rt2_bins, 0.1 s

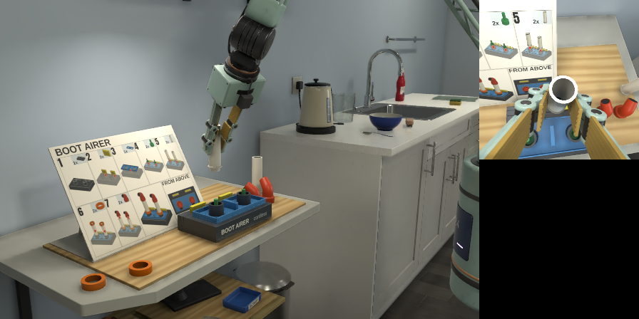R 784 -98 235, 37 -35 -86, -67 -74 1, 32. Base. Camera 486 1211 518, 17 -96 -24, -99 -17 0

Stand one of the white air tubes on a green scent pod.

0 124 145 123 128 128 138 217 128 128 128
